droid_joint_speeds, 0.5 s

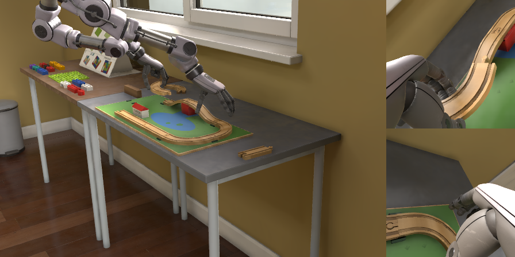R joints 47 -21 17 141 34 -142, 618 74 824, 0 0 -100, 100 0 0, 96, tips 15 -12 123, 26 105 124, 5 106 125, -16 106 122, -40 102 103. L joints -27 16 108 -7 -49 36, 324 380 826, 0 0 -100, -93 -37 0, 36, tips 15 -22 124, 23 -73 125, 5 -73 125, -12 -42 56, -28 -40 51. Torso joints 566. Base. Camera 888 -1535 1332, -20 92 -33, 98 20 -4

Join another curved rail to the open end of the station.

[0.00, 0.00, 0.00, 0.00, 0.00, 0.00, 0.00, 0.000, 0.000, 0.000, 0.000, 0.000, 0.000, 0.000, 0.000, 0.000, 0.000, 0.000, 0.000, 0.000, 0.000, 0.000, -0.70, -0.01, 0.31, 0.16, 0.52, -0.53, 0.77, 0.000, 0.000, 0.000, 0.000, 0.000, 0.000, 0.000, 0.000, 0.000, 0.000, 0.000, 0.000, 0.000, 0.000, 0.000, 0.000, 0.000, 0.000, 0.000]
